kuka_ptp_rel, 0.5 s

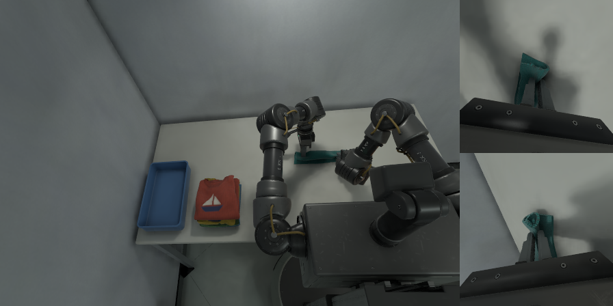R joints 104 -15 -139 124 -80 -53 150, 511 -79 30, 78 6 -63, -63 1 -78, 8. L joints 101 -1 -128 68 -64 40 68, 543 81 24, -29 0 -96, 96 -2 -29, 8. Torso joints 633. Base. Camera -127 278 1074, 55 13 -83, 1 -99 -14

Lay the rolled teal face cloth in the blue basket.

R: PTP_REL {A1 1.27, A2 2.28, A3 2.02, A4 -0.15, A5 2.37, A6 1.55, A7 -4.38}
R: GRIP(24.3)
L: PTP_REL {A1 2.22, A2 1.62, A3 0.49, A4 5.74, A5 2.25, A6 -3.63, A7 3.95}
L: GRIP(4.9)
